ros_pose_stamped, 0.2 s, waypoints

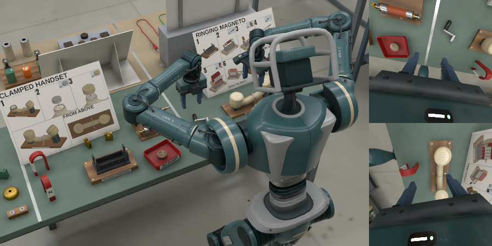R 441 -143 181, 0 0 -100, 98 21 1, 76. L 432 140 179, -1 0 -100, -1 -100 0, 56. Base. Camera -847 760 1459, 65 -30 -70, -43 -90 -1
right_pose: {position: {x: 0.4407, y: -0.1429, z: 0.1812}, orientation: {x: 0.628, y: 0.778, z: 0.003, w: 0.001}}
right_gripper: {position: 0.0757}
left_pose: {position: {x: 0.4324, y: 0.1399, z: 0.1786}, orientation: {x: -1.000, y: 0.004, z: 0.005, w: 0.000}}
left_gripper: {position: 0.0560}
base: {forward: 0.0000, left: 0.0000, turn_left: 0.000}

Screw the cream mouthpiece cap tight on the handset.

right_pose: {position: {x: 0.4243, y: -0.1590, z: 0.1831}, orientation: {x: 0.620, y: 0.785, z: -0.002, w: 0.001}}
left_pose: {position: {x: 0.4326, y: 0.1400, z: 0.1787}, orientation: {x: -1.000, y: 0.004, z: 0.004, w: 0.001}}
base: {forward: -0.0001, left: 0.0000, turn_left: 0.000}
